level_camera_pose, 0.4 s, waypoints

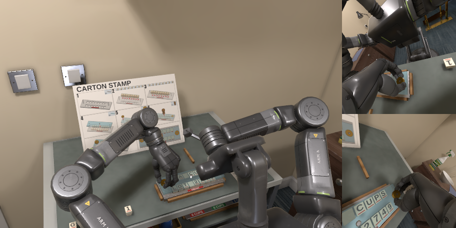R 193 666 731, 1 100 1, 59 -2 81, 15, tips 12 31 123, 24 62 125, 6 59 124, -10 43 56, -22 42 51. L 0 665 654, 2 100 -1, -74 2 67, 14, tips 20 -32 124, 24 -60 125, 6 -62 125, -11 -43 56, -22 -42 51. Base. Camera 723, 2 52 85, 100 -4 0
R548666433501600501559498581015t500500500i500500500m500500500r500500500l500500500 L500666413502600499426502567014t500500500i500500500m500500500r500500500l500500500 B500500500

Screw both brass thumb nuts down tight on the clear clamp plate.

R548666433501600500577499564000t515522492i497485494m499493497 L500666414502600499427502568000t488477491i499507498m500511495l501501500
